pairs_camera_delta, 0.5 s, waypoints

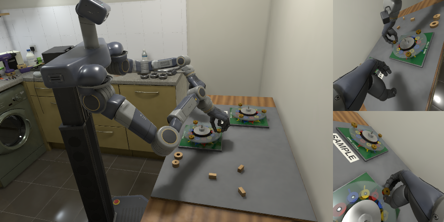R 262 92 1171, 6 88 46, 100 -8 1, 17, tips 13 31 124, 24 63 125, 6 62 124, -10 42 57, -22 41 51. L 173 -65 1360, 6 89 46, -66 -31 69, 44, tips 16 -17 124, 23 -76 125, 6 -76 125, -9 -40 66, -21 -39 59. Base. Camera 707, -6 -89 -45

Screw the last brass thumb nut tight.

R: position x=+0 y=-1 z=+2 rotation rx=+2.7 ry=+43.5 rz=+22.5 grip=-15 thumb thumb_x=+6 thumb_y=+20 thumb_z=-7 index index_x=-2 index_y=-10 index_z=-3 middle middle_x=+0 middle_y=-7 middle_z=-2 ring ring_x=+0 ring_y=+2 ring_z=-1 little little_x=+0 little_y=+0 little_z=+0 | L: position x=+0 y=+0 z=+2 grip=-1 thumb thumb_x=+0 thumb_y=+0 thumb_z=+0 index index_x=+0 index_y=+0 index_z=+0 middle middle_x=+0 middle_y=+0 middle_z=+0 ring ring_x=+0 ring_y=+0 ring_z=+0 little little_x=+1 little_y=+0 little_z=+0
